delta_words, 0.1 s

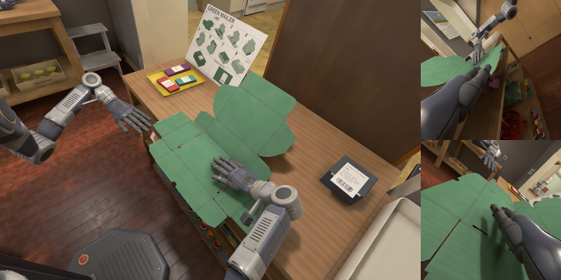R 114 647 315, -17 96 21, -60 -28 75, 29, tips 56 104 74, 26 143 97, 4 153 102, -18 145 97, -39 120 89. L -276 641 546, 35 91 -24, -75 43 51, 30, tips 55 -104 74, 26 -143 97, 4 -154 102, -18 -145 97, -40 -123 85. Base. Camera 1485, 6 77 63, 100 -7 0

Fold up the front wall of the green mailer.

R right 5 down 21 near 1 ccw 1t500500500i500500500r500499500l499503496 L left 11 down 30 near 45 tipnear 1 cw 1 tipright 2 open 1t500500500i501500500m500500500r500500500l500500499 B500500500
